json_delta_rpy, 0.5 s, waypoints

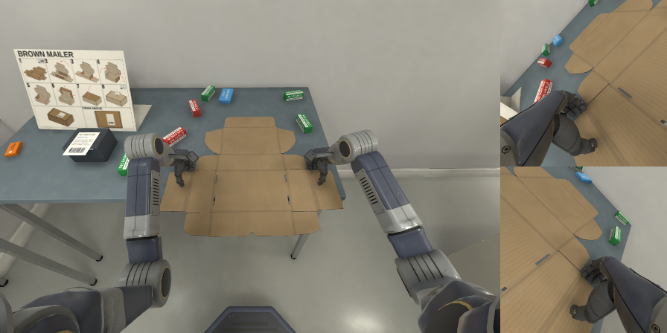R 561 -225 19, -12 -2 -99, 98 18 -12, 58, tips 15 10 124, 21 84 125, 4 83 125, -12 84 122, -28 86 109. L 555 220 19, -12 2 -99, -98 16 12, 58, tips 15 -10 125, 21 -83 125, 4 -83 125, -12 -84 122, -27 -86 109. Base. Head 0 50. Camera 111 0 598, 64 0 -77, 0 -100 0

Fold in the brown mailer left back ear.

{"right": {"position": {"x": -0.2, "y": -0.4, "z": 28.1}, "rotation": {"roll": -0.1, "pitch": 0.1, "yaw": 0.0}, "grip": 0.60, "thumb": {"thumb_x": 0.1, "thumb_y": 0.0, "thumb_z": 0.0}, "index": {"index_x": 0.0, "index_y": -0.9, "index_z": 0.1}, "middle": {"middle_x": 0.0, "middle_y": 0.7, "middle_z": 0.8}, "ring": {"ring_x": 0.0, "ring_y": -0.2, "ring_z": 0.0}, "little": {"little_x": 0.1, "little_y": 0.4, "little_z": 0.2}}, "left": {"position": {"x": 0.8, "y": -0.5, "z": 28.6}, "rotation": {"roll": 0.0, "pitch": 0.1, "yaw": 0.0}, "grip": 0.61, "thumb": {"thumb_x": 0.1, "thumb_y": 0.2, "thumb_z": 0.0}, "index": {"index_x": 0.0, "index_y": -0.9, "index_z": 0.2}, "middle": {"middle_x": 0.0, "middle_y": 0.6, "middle_z": 0.0}, "ring": {"ring_x": 0.0, "ring_y": 0.2, "ring_z": 0.0}}, "base": {"forward": 0.0, "left": -0.1, "turn_left": 0.0}}
